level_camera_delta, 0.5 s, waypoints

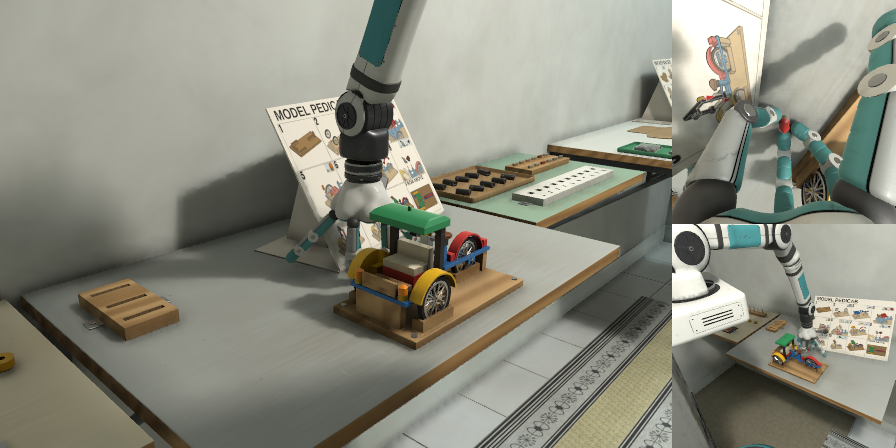R 43 370 892, 0 100 0, 25 0 -97, 20, tips 0 -18 146, 113 -37 129, 10 14 146, -10 14 146, -113 -37 129. Base. Camera 388, 0 31 95, 100 0 0

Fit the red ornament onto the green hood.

R500500500500500500480t500508500i500500500m496494500r504494500l500500500 B500500500
